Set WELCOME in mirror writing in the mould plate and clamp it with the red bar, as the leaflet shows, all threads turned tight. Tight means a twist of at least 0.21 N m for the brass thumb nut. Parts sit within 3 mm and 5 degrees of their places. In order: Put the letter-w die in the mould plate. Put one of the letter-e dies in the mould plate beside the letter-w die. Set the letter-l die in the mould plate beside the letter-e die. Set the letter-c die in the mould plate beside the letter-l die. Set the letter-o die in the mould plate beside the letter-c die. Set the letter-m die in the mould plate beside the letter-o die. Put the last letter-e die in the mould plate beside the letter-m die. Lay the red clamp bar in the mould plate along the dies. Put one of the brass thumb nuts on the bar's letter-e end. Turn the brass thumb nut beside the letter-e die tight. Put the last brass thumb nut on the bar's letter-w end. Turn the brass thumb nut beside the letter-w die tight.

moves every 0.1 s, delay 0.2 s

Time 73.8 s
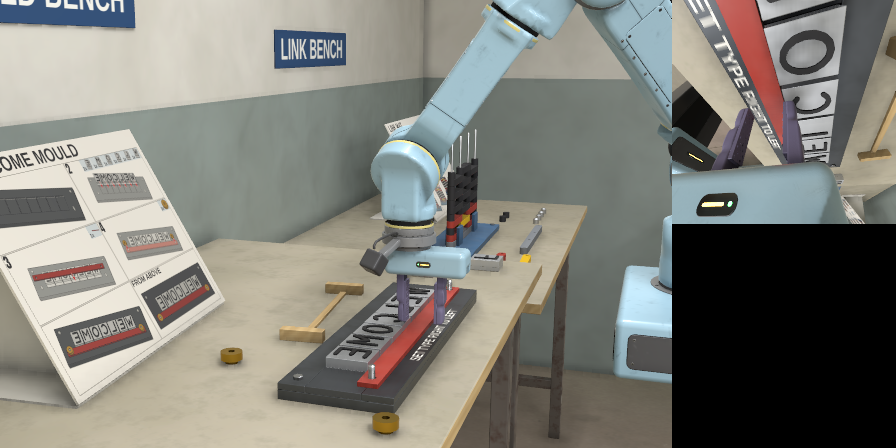C511 R526585530500600500406500534036e577471518

R496484500500495500500
R490480497500484500500
R482483494500471500500
R475488492500461500500
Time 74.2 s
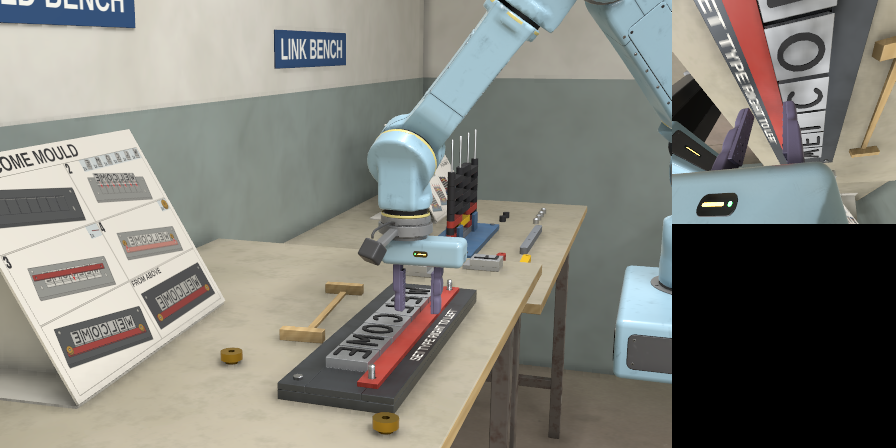C511 R523579530500600500403500523036e579469519

R472492491500456501500
R472496490500454501500
R472499490500454500500
R472500490500454500500
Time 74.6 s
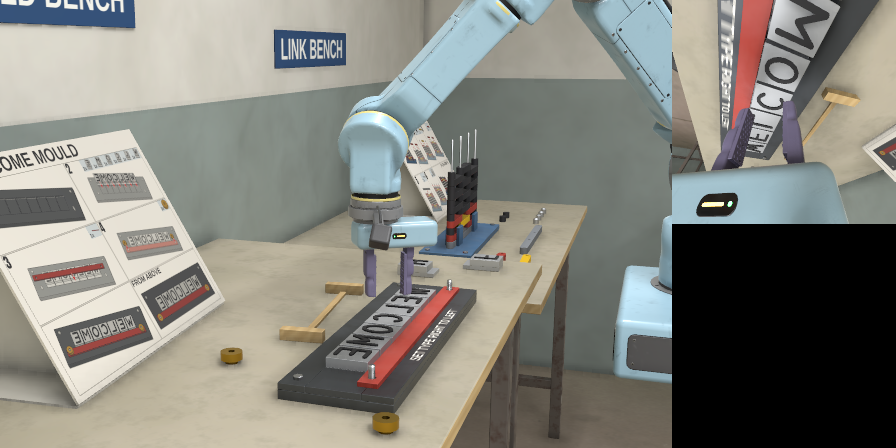C511 R513575527500600500405500468036e575469524

R472500490500454500500
R472500490500454501500
R472500490500455501500
R471500490500453500500
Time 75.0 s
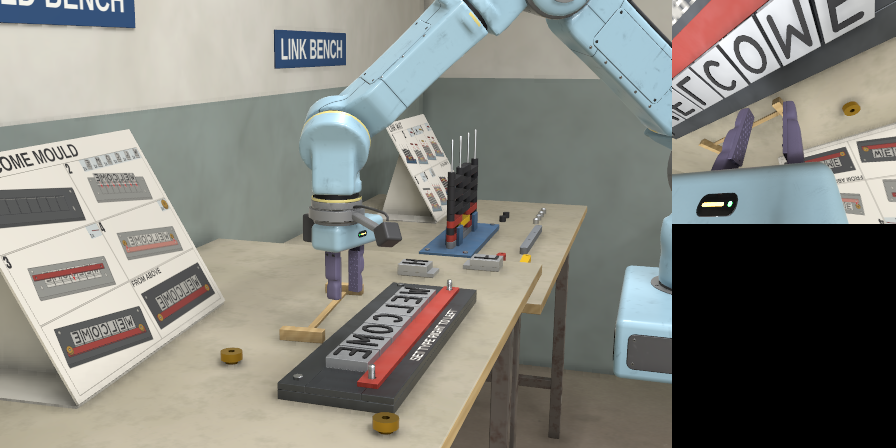C511 R499575522500600500455500411036e565476532

R471501490500453500500
R471501490500453501500
R473501490500454501500
R473503490500455500500
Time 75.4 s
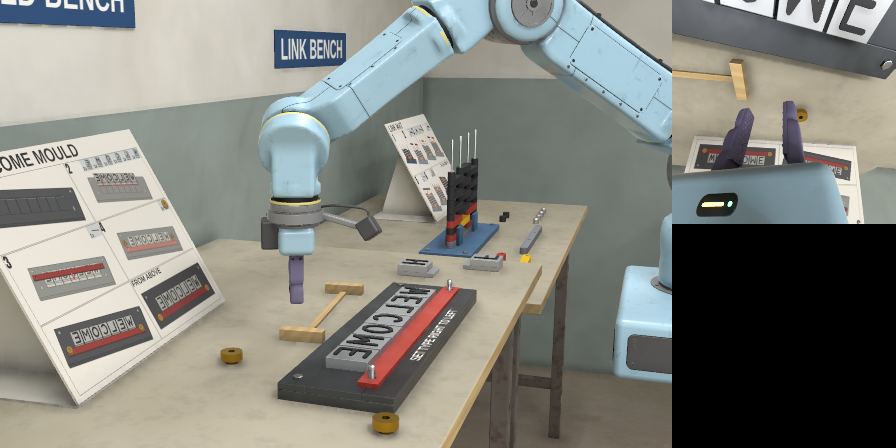C511 R487576518500600500525500403036e556486537

R473505490500456500500
R477507492499462500500
R483508494499472500500
R490509497500484501500
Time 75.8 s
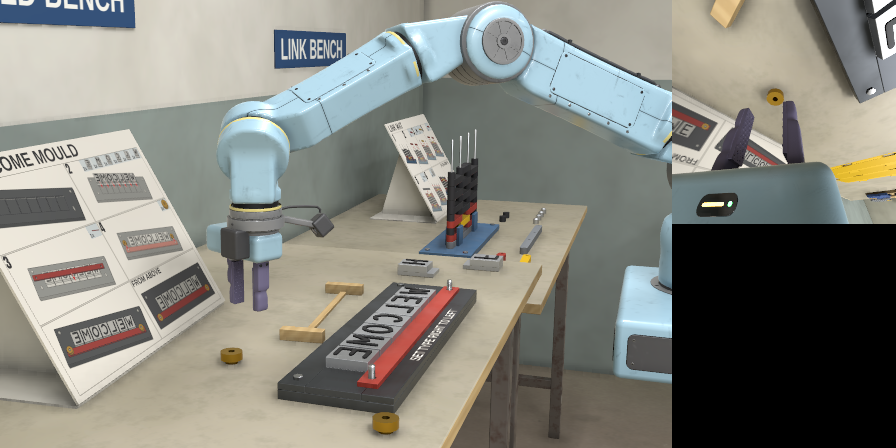C511 R476577514500600500574500432036e550496538

R497508498500494501500
R500505499
R500502500500500500500
hold
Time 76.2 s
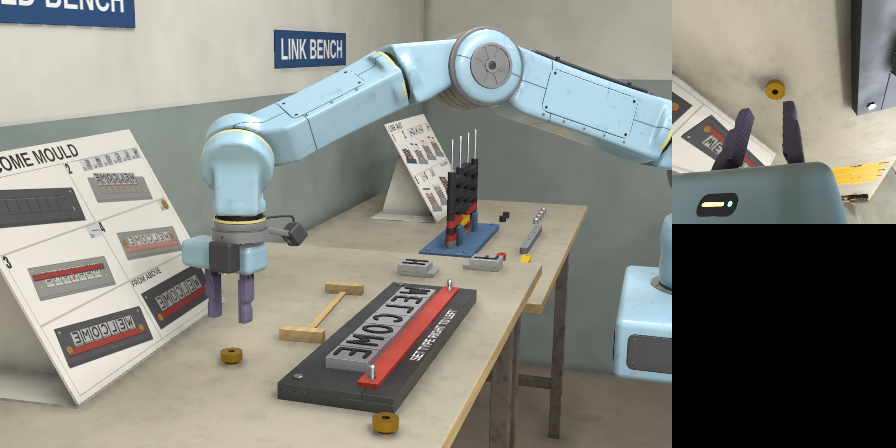C511 R473581513500600500586500449036e546504538

hold
hold
R499509498
R499517496
R500520496
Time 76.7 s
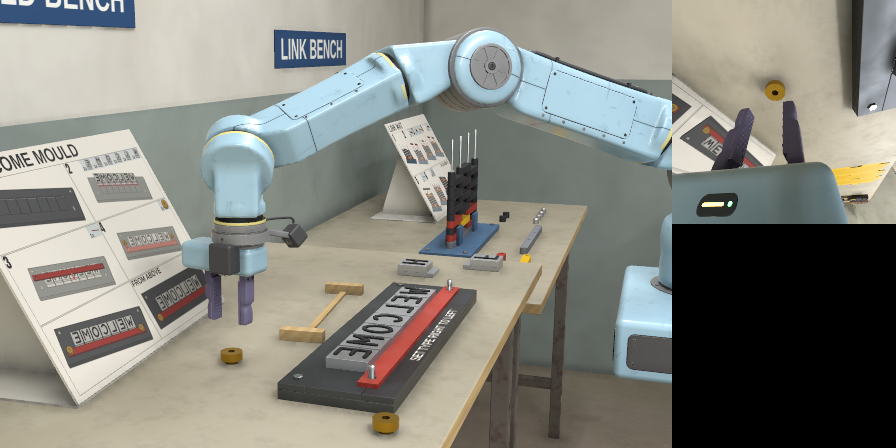C511 R473581513500600500586500449036e546504538

R500516498500499500500
R500515499
R499514500
R500509500
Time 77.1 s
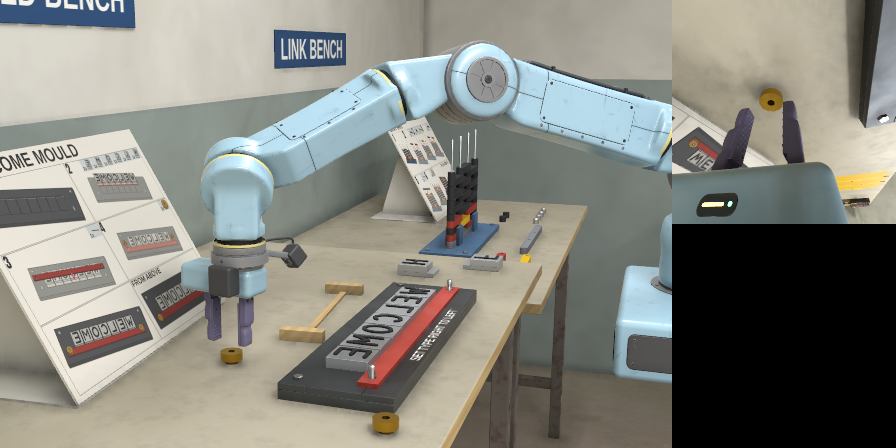C511 R473589512500600500587500450036e545510537

hold
hold
hold
R500500500500500500480
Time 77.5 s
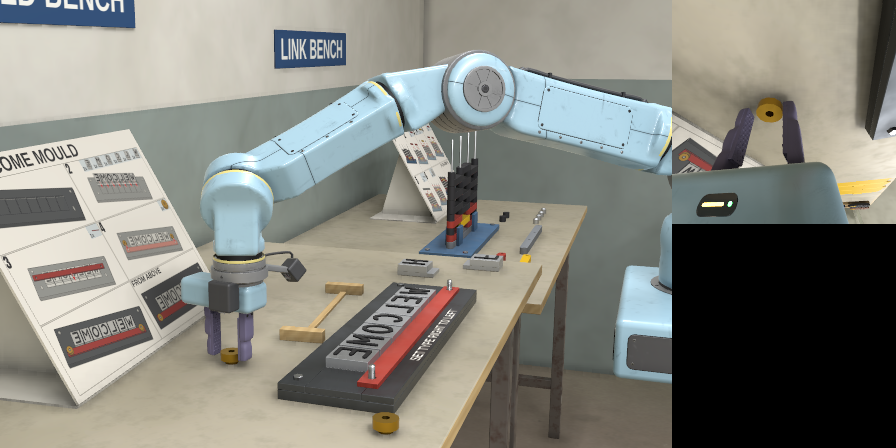C511 R473592512500600500587500450036e544511537

hold
hold
hold
R500498500
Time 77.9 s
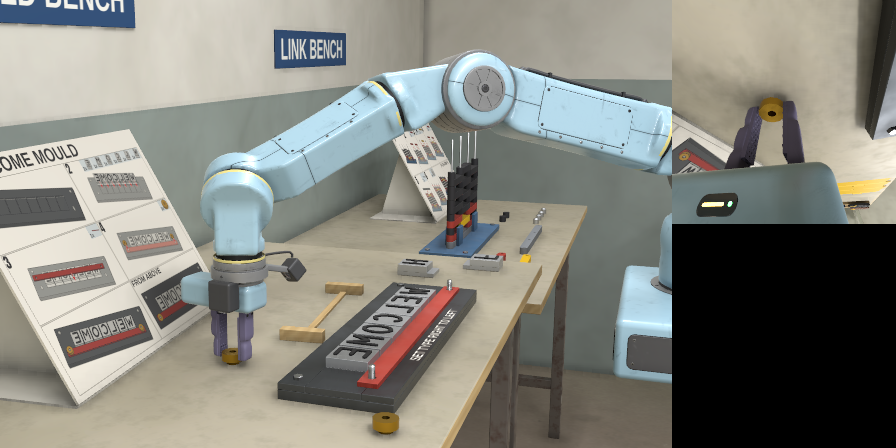C511 R473592512500600500587500450025e544511537

R501489500
R502478499500497500500
R509470495500485500500
R518469489500472500500
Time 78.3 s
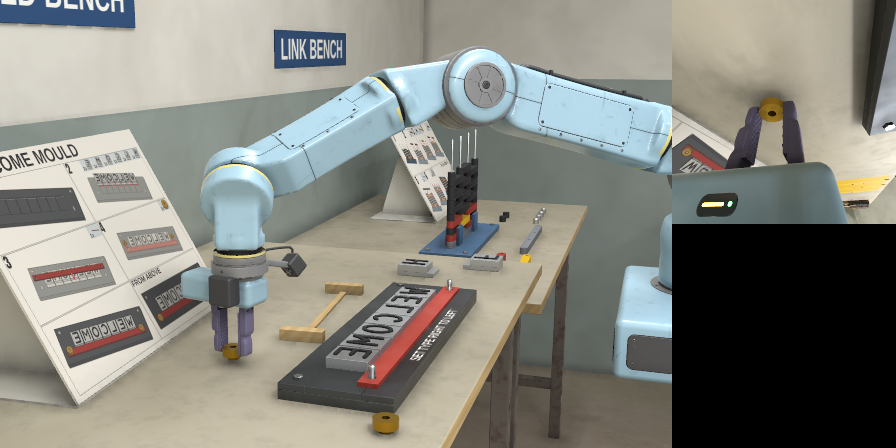C511 R473589512500600500587500450025e545510537

R525475485500462500500
R529483483500456500500
R530491483500454500500
R531494482500453500500
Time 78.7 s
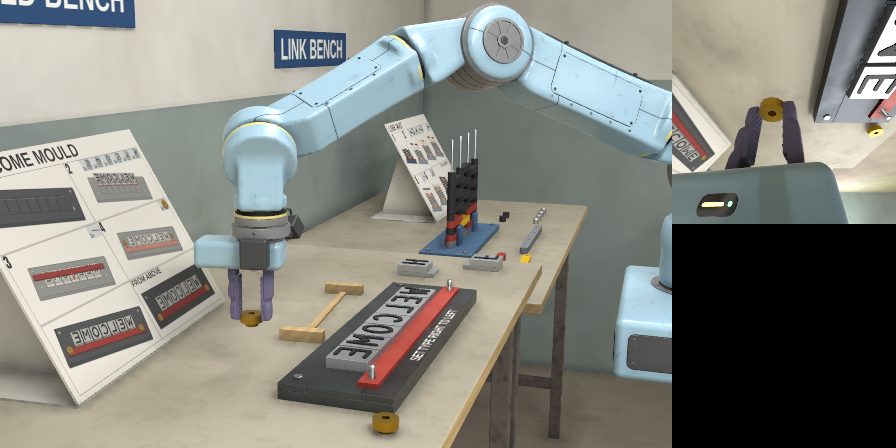C511 R483577506500600500600500502025e551494538

R531496482500453500500
R530498482500453500500
R530498482500453500500
R530499482500453500500
